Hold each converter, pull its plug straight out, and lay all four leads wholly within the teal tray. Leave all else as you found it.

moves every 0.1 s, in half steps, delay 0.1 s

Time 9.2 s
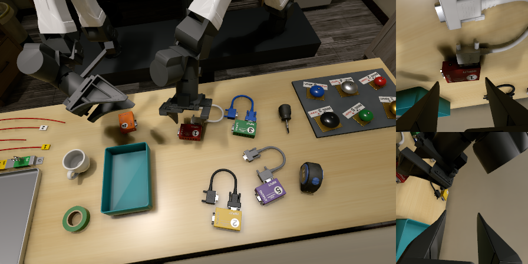C560 R461605330580522444502406466050 L492642336495584445600500491075

L512562495501492498500
L515564497
L516558500
L517550501503494497500
L516540500
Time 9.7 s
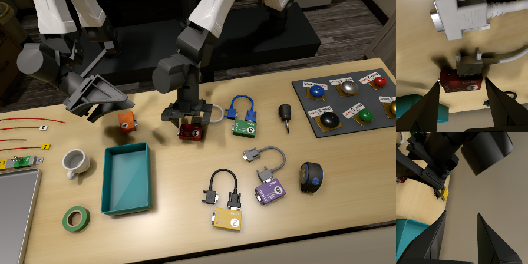C560 R461605330580522444502406466050 L493648336496584445600500492075

hold
hold
L517536501504494495500
hold
L517536501504494495486
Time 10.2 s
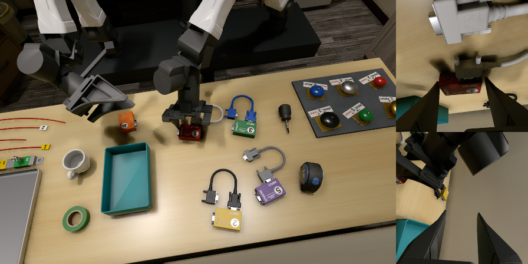C560 R461605330580522444502406466050 L492648336495583445600501492075

hold
hold
hold
hold
L519534503504496495494
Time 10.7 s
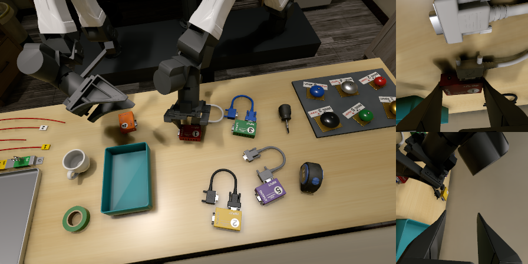C560 R461605330580522444502406466050 L492648336495583445600501492065

hold
hold
L514484496500496497490
L512436492498496499500
L514402496500498500500
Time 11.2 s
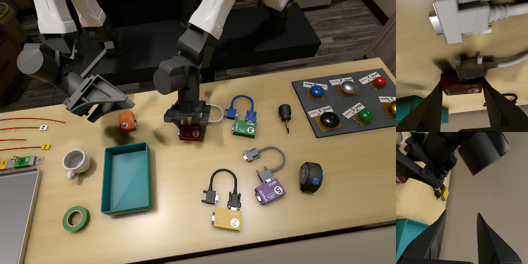C560 R461605330580522444502406466050 L492648336495583445600501492065

L513370500503500503500
L492332491502498523500
L468302479501494548500
L450294460501488589500
L442302448504482626500
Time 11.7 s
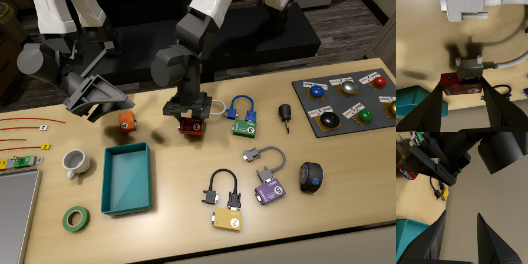C560 R461605330580522444502406466050 L493636336494585448600503493064

L455316441509478648500
R510504503498498499500 L470330436511478658500
R525504489500506500500 L485344440512480659500
R546504476501514498500 L490350447512484657500
R574500468500518497500 L494368458514484651500
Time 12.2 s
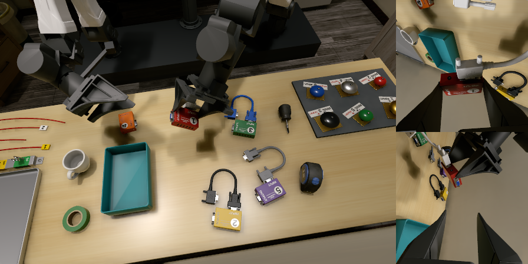C560 R462604330580522444502406467050 L492614326451569446577563510064

R594498466 L500384466515486643500
R594496472498514496500 L505392473514486629500
R583496476498510496500 L507410480510488613500
R562496479498506496500 L506440484510490587500
R545494478 L505468491513492563500
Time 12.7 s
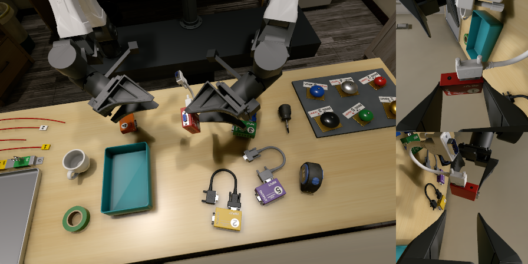C560 R478605329579522443501406466050 L496605319425531442517594528064

R530488480497504497500 L505484497511496540500
R519486484494502498500 L507490498506498524500
L507490498
hold
hold
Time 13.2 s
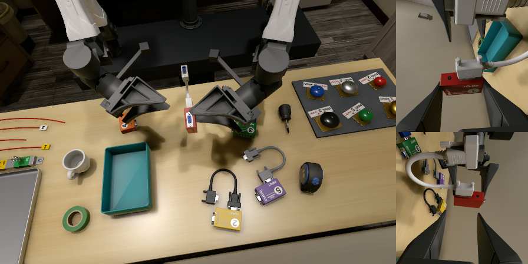C560 R483605328579522443501406465050 L496604318422518440494593535064

hold
R514492480497504497500
R523494475500506497500
R537494468500508497500
R547494466
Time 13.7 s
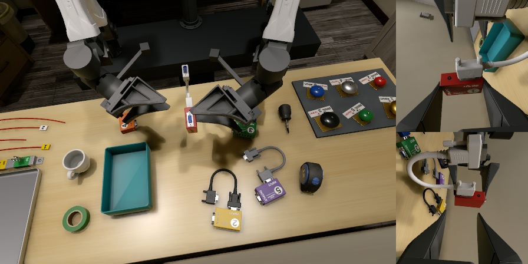C560 R485606328579522442500406465050 L496604318422518440494593535064

R552492466498508496500
R553492468498506496500
R550492474
R544492479498504496500
R537490484
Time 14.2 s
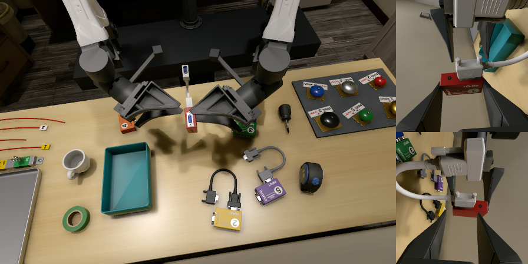C560 R492606325579522442500407464050 L496604318422518440494593535064

R527490486
R520490488497502497500
hold
hold
R509492489
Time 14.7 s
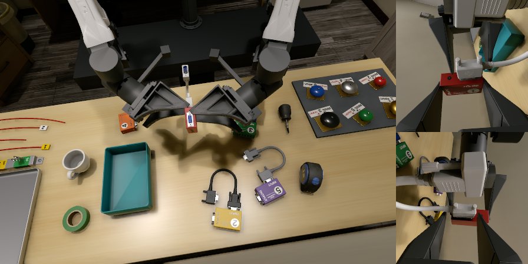C560 R497606325578522442499407464050 L496604318422518440494593535064

hold
R508494491497500497476
hold
hold
hold
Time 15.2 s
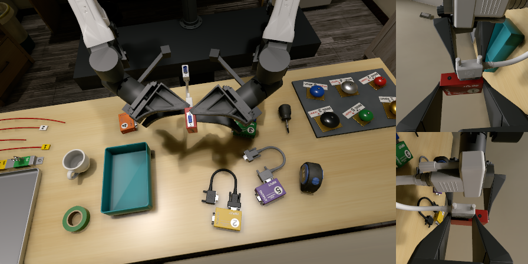C560 R497606325578522442499407464033 L496604318422518440494593535064

hold
L504500501
R508494491497500497490
hold
hold
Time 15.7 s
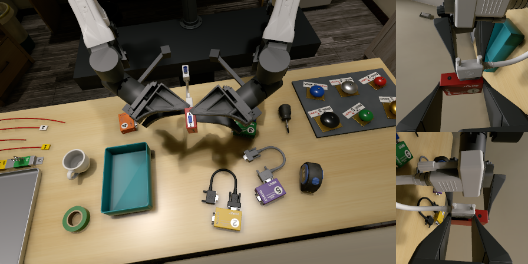C560 R497606325578522442499407464033 L497604318422518440494593535064

hold
R508492491
hold
hold
R517482520495486493500 L526506472500484500500
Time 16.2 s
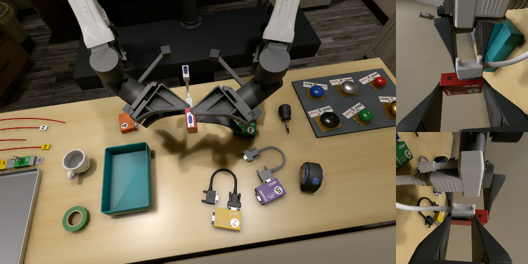C560 R497606325578522442499407464033 L497604318422518440494593536064

R528470547495472491500 L548514443500468494500
R538460573492460488500 L570528420501454490500
R545452595492448485500 L591540401503442487500
R550446615490440484500 L611552387504432483500
R554442634487430481500 L628562373505424481500
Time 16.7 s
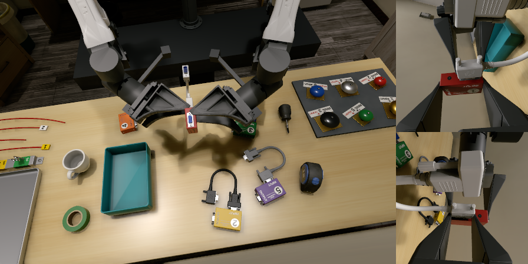C560 R497606325579522443499407464033 L497604318423518439494593536064

R558438645488424480500 L641568363508416478500
R560434658487418478500 L655576356508410475500
R561430666485414477500 L665582351509404474500
R563428673485410477500 L673586347509400474500
R563428673 L673586347
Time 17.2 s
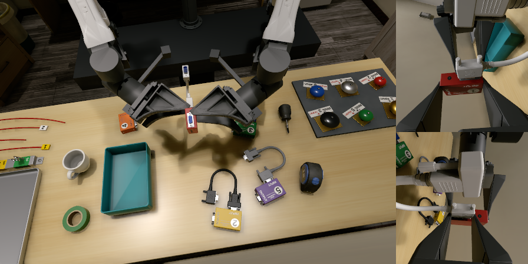C560 R498605326580521444499407464033 L498605317424519438494593536064

R551432650
L582538436504456485500
hold
hold
hold
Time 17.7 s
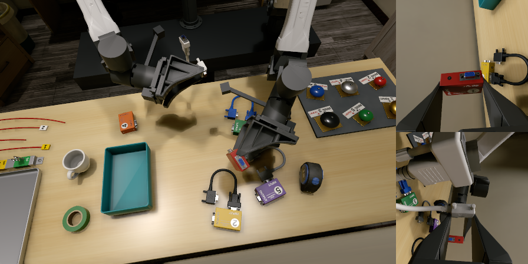C560 R506598346596512475504406467033 L520616299458530414488592538064

hold
hold
L491492492
hold
hold
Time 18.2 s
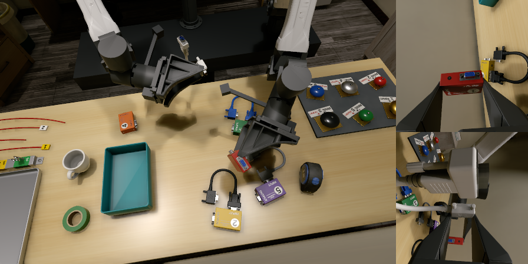C560 R506598346596512476504406467033 L521617299459530414489592538064

hold
hold
hold
hold
R488514514488482508500 L483506520500516472500
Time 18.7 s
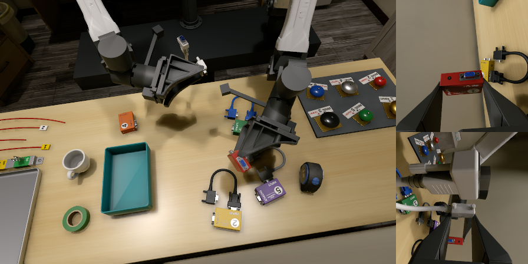C560 R506598346596512476504406467033 L521617299459530414489592538064

R475542518480466520500 L473522548505534444500
R451564521469446531500 L464536577509548411500
R423572517456430536500 L456528596509560390500
R401564518442418538500 L446504601504568380500
R382552526434408536500 L446492598498572378500
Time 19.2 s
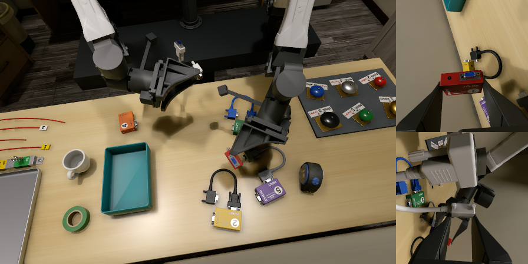C560 R502603346597520487517403481033 L518626306459549423518587545064

R369544526425400536500 L456514599504574378500
R363538520418394538500 L469544602512572374500
R361542503412390539500 L478554604514570371500
R364548485407392542500 L480548601513568373500
R366554463403394544500 L468544591508566379500
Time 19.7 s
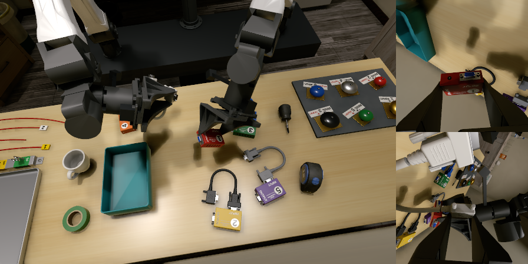C560 R484609336589544513535416541033 L505627321469572438580555525064

R369552442398398547500 L456544578502562389500
R370538425395404547500 L443552552494550417500
R370524412390410546500 L438566521487536447500
R371528407403422541500 L461588506
R376540411419436537500 L486606501494510482500
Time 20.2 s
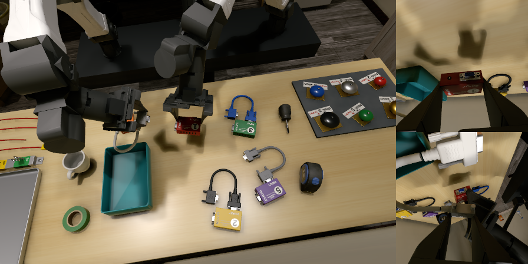C560 R466615325566573519515463592033 L491633334490582444599508493064

R387548420440450528500 L502596494495502491500
R404556435461464522500 L511580496498500493500
R426550454473476517500 L513560497
R446542468 L508542494
L505530491497500497500
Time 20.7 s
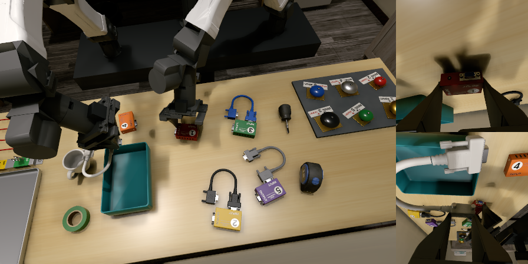C560 R449621313551586508492496600033 L490647337494584446599499488064

R478534492498494506500 L509532495
L513532497
R488524498502498504500 L514532499500500494511
hold
hold
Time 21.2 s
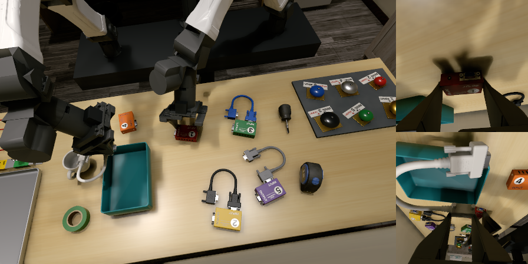C560 R446623312549587506489499599033 L489648336493583445599501488066

hold
hold
hold
R518514497499504502500 L516482506
R549508497497506500500 L514434512501500496500
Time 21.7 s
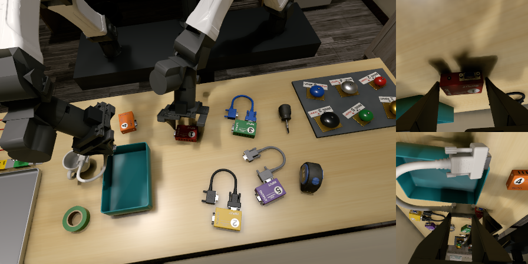C560 R446623312549587506489499599033 L489648335493583444599501488075

R582512499494508498500 L514398517500498497500
R604518501494506498500 L516368521500500500500
R601540501494502498500 L532360511497506503500
R575560498496500499500 L556376502496514507500
R529574490496500499500 L588414495495518509500
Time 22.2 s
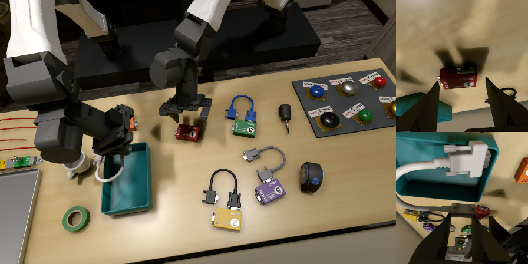C560 R459628314549587507488499599033 L492637338494584446599500488075

R492582488 L623460491496520505500
R473588488 L651498494500518500500
R471590491500502500500 L653510495501518498500
R474582494 L642506496498520499500
R483570496500500500500 L627502495496518502500
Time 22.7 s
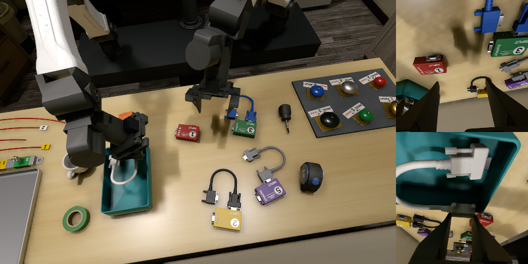C560 R460638314549587506489499599033 L513632338491585447599500484075

R491556498 L604518491496514502500
R496544502501498498500 L579544490500508500500
R496536502503498500500 L548556493503506500500
R496530505 L521554497
L507546498504504501500
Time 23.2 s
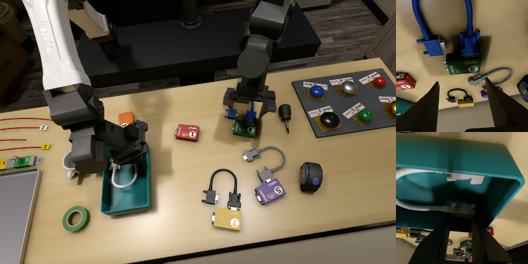C560 R458646314549587507489499599033 L534637339492586450598499482075

L500538503
L503530505
hold
hold
hold
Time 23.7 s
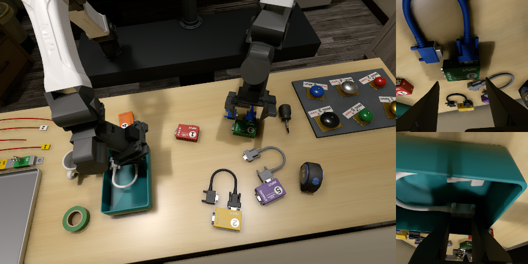C560 R458646314549587507489498599033 L534641338491586450598499481075

R496520505503500500510 L505518504
R496520505503500500509
hold
hold
hold
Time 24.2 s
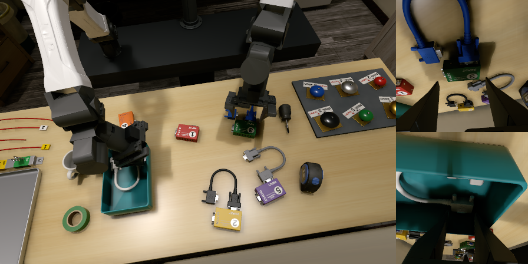C560 R458646314549587507489498599042 L534641338491586450598500481075

hold
hold
R497478510 L507524501503496497500
R498440514 L510532498500492497500
R499406523508504496500 L509536495500490497500
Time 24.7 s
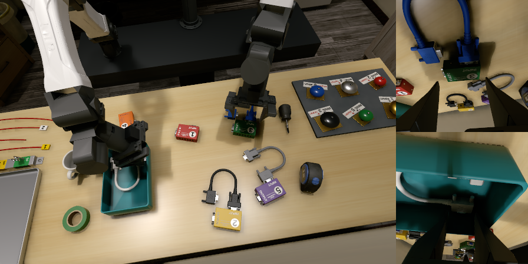C560 R458646314549587507489498599042 L534641338491586450598500481075

R504378529515510492500 L508540496
R517370533534532481500 L508544496
R529380537555556468503 L508546499
R533402538574578455500 L508548499
R534418537588590446500 L509550502
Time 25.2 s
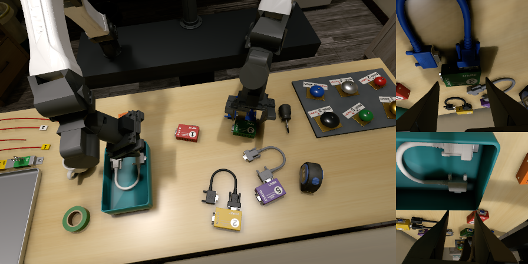C560 R459634316553584511495490599045 L535644337492586450599499483075

R534420528588596438500 L510546503501496498500
R534416516582596436500 L512540505501496498500
R534416503579594434500 L512532505501496498500
R531418500578592432503 L512526505503496497485
R528406492574590431500 L510526506
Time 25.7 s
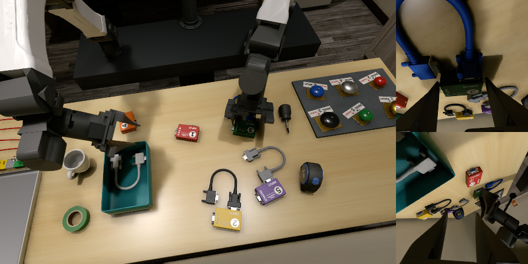C560 R462622320579561508533447578045 L535649338492586450599499483075

R523392482568590432500
R520380483565590429500
R514374486565588429500
R509378492565588429500 L512526507505496497494
R505386497566588430503
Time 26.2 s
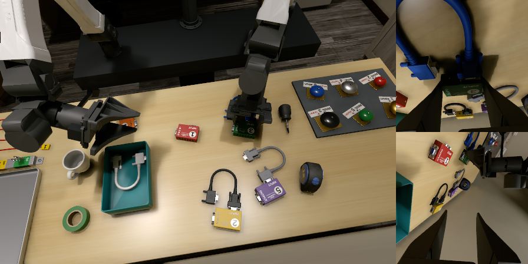C560 R464614324592535483539411525048 L535649337492586449599499483065

R505406504563578438500
R505428509558568447500
R504450508546554461500
R504468508536540473500
R502480507
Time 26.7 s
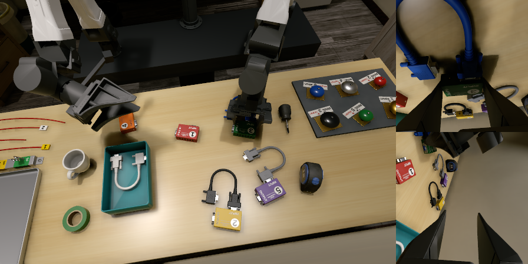C560 R466605329587521456511404476051 L535649337492586449599499483065

R503486505512514492500
R505492504
hold
hold
hold
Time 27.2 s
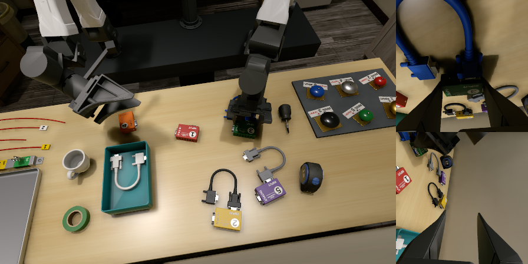C560 R466603330584520450502406465051 L535649337492586449599499483065

L507486501501496498490
L503448497500496500500
L502418501501494498500
L498388509504494501500
L479358506504496511500
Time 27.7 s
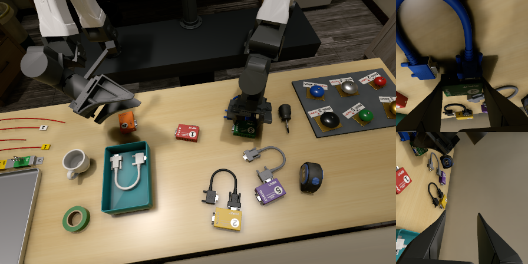C560 R466603330584520450502406465051 L535648338493587451599499483064

L456338500501494527500
L431332486503486555500
L408336472509478586500
L392360451514472611500
L388384432517466626500
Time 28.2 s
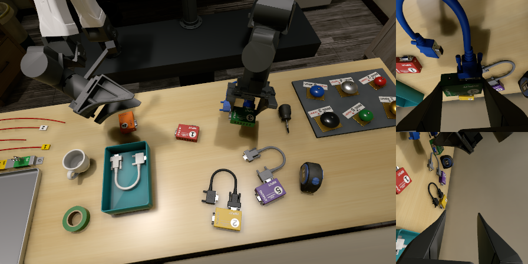C560 R466603330584520450502406465051 L529627336483586452598512487064

L395404430520464635500
R506496502 L395416432523464637500
R522506495496508499500 L395414435522468639500
R543518489496512499500 L402406446519470639500
R573532491497512497500 L407402458519474636500
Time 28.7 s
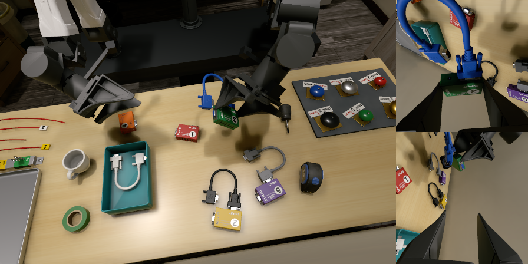C560 R466603330584520450502406465051 L515613326443565450571569510064

R593542492500512497500 L415396465517476629500
R596534489503510497500 L429402466513476618500
R588516485500508497500 L442418470512476601500
R568498481497506497500 L456440478510480579500
R550492482495504496500 L461462491509488557500
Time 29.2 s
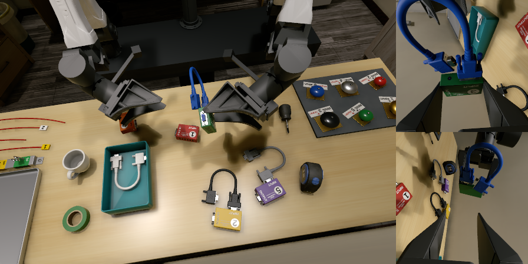C560 R482610332584521450502407464051 L504606320424530443515594530064

R532490480 L471480497508492538500
R520490483494502498500 L483492499505496522500
L490496499
L494498500499498507500
hold
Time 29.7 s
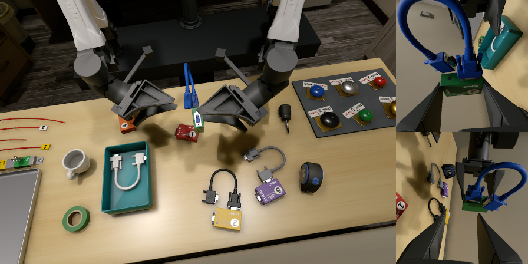C560 R488610331584520450501407464051 L499604319422517440493593536064

hold
R515494482498502499500
R525498474500504497500 L493498502
R541502467504502498500
R552504466506502500500
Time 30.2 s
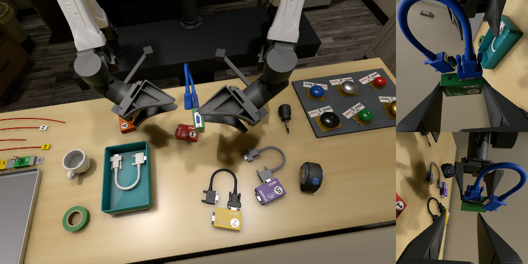C560 R488609331584520450501406465051 L499604319422517440493593537064

R554484467
R549466473503502500500
R543470476
R537484481
R533494486
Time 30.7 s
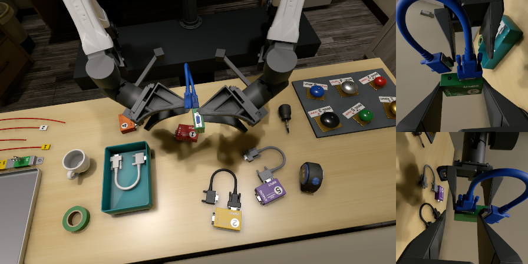C560 R497607327585520451501406465051 L499605319422517440493593537064

R527502489503502500500
R521504491
R515506492501500498500
hold
hold
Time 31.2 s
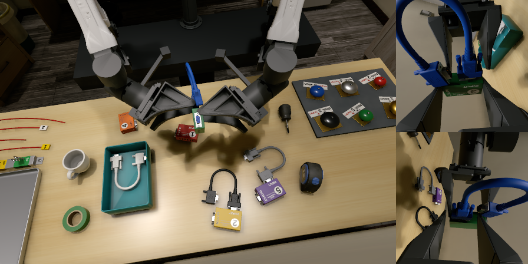C560 R501606326585520451501407464051 L499605319422517440493593537064

hold
R511494493500500497475
hold
hold
R509498495
